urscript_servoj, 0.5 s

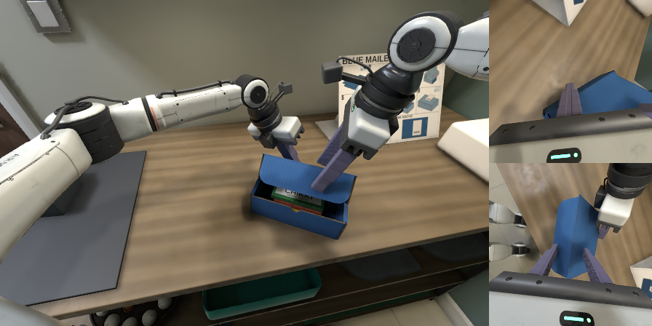R joints 111 19 -104 84 114 -72 -29, 509 -11 157, 6 24 -97, 100 -2 6, 65. L joints 80 26 -81 71 91 -62 23, 627 49 60, 25 -46 -86, -36 -86 35, 0. Torso joints 358. Base. Head 20 42. Camera 148 29 474, 70 26 -67, 34 -94 0
servoj([1.9323, 0.3402, -1.8173, 1.4606, 1.9888, -1.2513, -0.5078]) # right
rq_move(126) # right
servoj([1.4038, 0.4577, -1.4177, 1.2357, 1.5843, -1.0796, 0.3985]) # left
rq_move(255) # left
set_torso([0.358])
set_base([0.000, 0.000, 0.0000])
set_head([0.3507, 0.7323])

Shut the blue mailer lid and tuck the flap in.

servoj([2.0025, 0.3242, -1.9251, 1.6430, 1.8006, -1.1107, -0.3125]) # right
rq_move(164) # right
servoj([1.4044, 0.4566, -1.4173, 1.2322, 1.5860, -1.0824, 0.3956]) # left
set_torso([0.357])
set_base([0.000, 0.000, 0.0002])
